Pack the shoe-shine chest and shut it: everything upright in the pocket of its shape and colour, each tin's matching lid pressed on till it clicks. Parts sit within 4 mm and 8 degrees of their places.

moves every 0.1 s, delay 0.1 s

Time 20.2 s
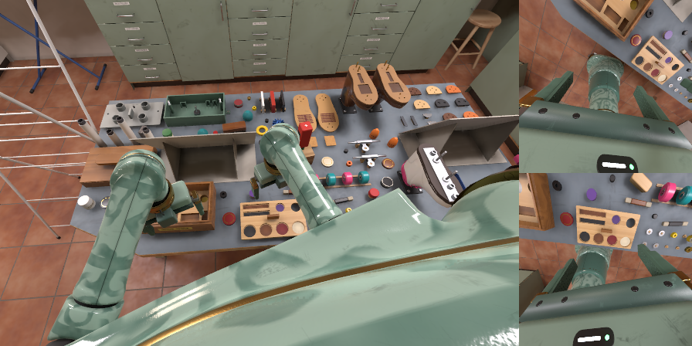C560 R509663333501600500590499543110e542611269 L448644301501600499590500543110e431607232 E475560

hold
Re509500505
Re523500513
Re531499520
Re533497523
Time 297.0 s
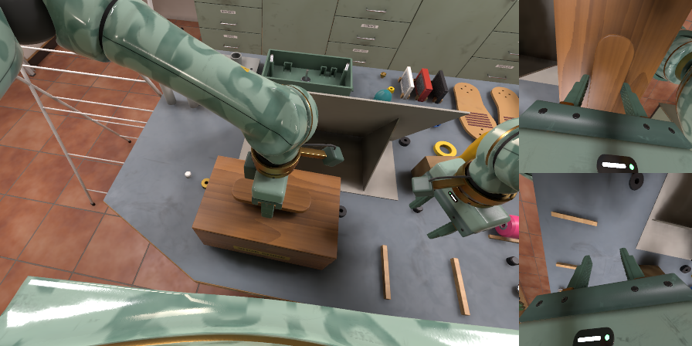C559 R577614293500600500474500597051e632552246 L505609302500600500478500402058e438525315 E506559

L500483499
L500473499
L495467496
L488467489
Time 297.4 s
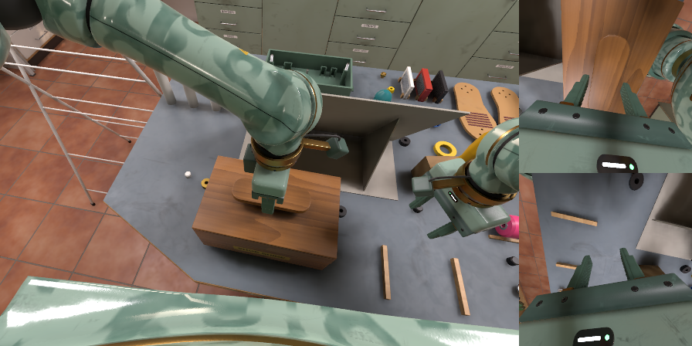C559 R577614293500600500474500597051e632552246 L504600302501600500478500402058e436517314 E506559

L481470482
L476470477
L475472476500500501500
L476475477
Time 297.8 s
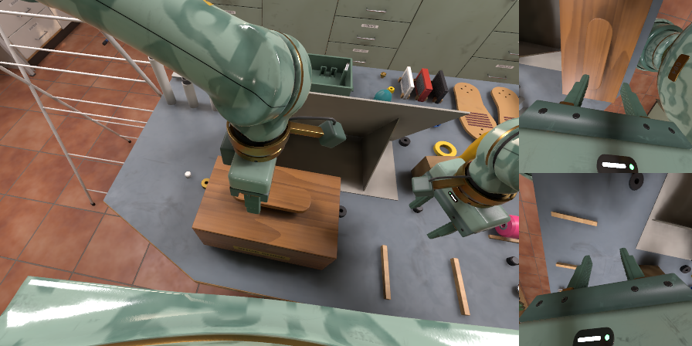C559 R577614293500600500474500597051e632552246 L496586294501600501478501402058e427506310 E506559

L481481481
L487488487
L493493493
hold
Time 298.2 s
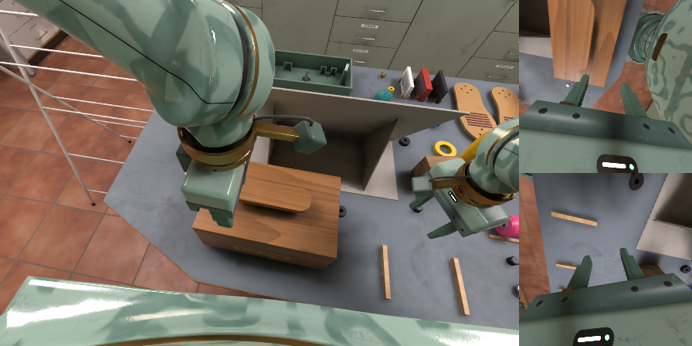C559 R577614293500600500474500597051e632552246 L489579287500600501478501402058e422500307 E506559

hold
hold
hold
hold
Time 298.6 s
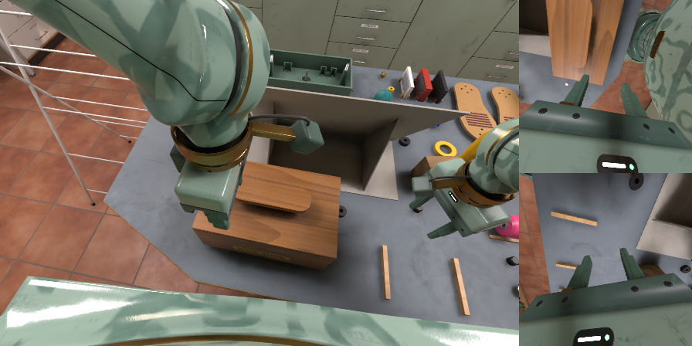C559 R577614293500600500474500597051e632552246 L488579286500600500478500402058e422500306 E506559

hold
hold
hold
hold
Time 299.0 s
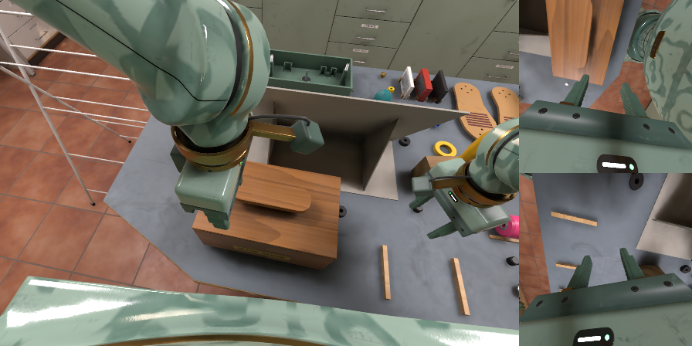C559 R577614293500600500474500597051e632552246 L488579286500600500478500402058e422500306 E506559

done
